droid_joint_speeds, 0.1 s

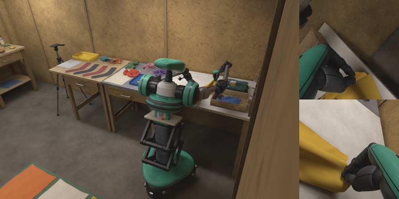R joints 98 38 -60 49 101 -87 -62, 674 -271 107, 2 -1 -100, 31 95 -1, 0, tips 12 46 123, 21 48 125, 1 52 128, -12 47 121, -28 49 109. L joints 85 8 -63 115 82 -83 -8, 313 -151 115, 5 0 -100, 28 96 1, 0, tips 13 -40 125, 17 -51 125, 6 -45 63, -10 -43 56, -22 -42 51. Torso joints 140. Base. Camera -1395 -652 1164, 74 42 -53, 46 -89 -5

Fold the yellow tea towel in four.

[-0.02, -0.08, -0.01, -0.05, -0.03, 0.05, 0.01, 1.00, 0.000, 0.000, 0.000, 0.000, 0.000, 0.000, 0.000, 0.000, 0.000, 0.000, 0.000, 0.000, 0.000, 0.000, 0.000, -0.07, 0.12, 0.00, 0.07, 0.00, 0.02, -0.07, 1.00, 0.000, 0.000, 0.000, 0.000, 0.000, 0.000, 0.000, 0.000, 0.000, 0.000, 0.000, 0.000, 0.000, 0.000, 0.000, 0.000, 0.000, 0.000, 0.00]
